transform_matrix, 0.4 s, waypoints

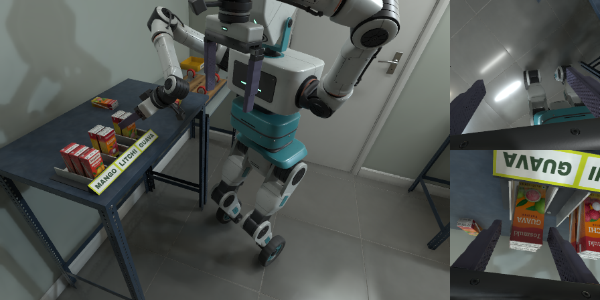R 523 -232 91, 39 -67 -63, 87 50 0, 73. L 412 157 312, 0 0 -100, 0 -100 0, 128. Base. Camera 799 561 573, -55 -57 -61, -75 66 6
right matrix: -0.318 0.865 0.388 0.523 0.549 0.502 -0.669 -0.232 -0.773 0.001 -0.634 0.091; gripper: 0.073
left matrix: 1.000 0.001 0.001 0.412 0.001 -1.000 -0.001 0.157 0.001 0.001 -1.000 0.312; gripper: 0.128
base: 0.000 0.000 0.000

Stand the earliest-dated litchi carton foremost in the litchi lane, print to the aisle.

right matrix: -0.181 0.946 0.268 0.473 0.694 0.316 -0.647 -0.252 -0.697 0.069 -0.714 0.144
left matrix: 1.000 0.001 0.001 0.412 0.001 -1.000 -0.001 0.156 0.001 0.001 -1.000 0.313
base: -0.001 0.000 0.000
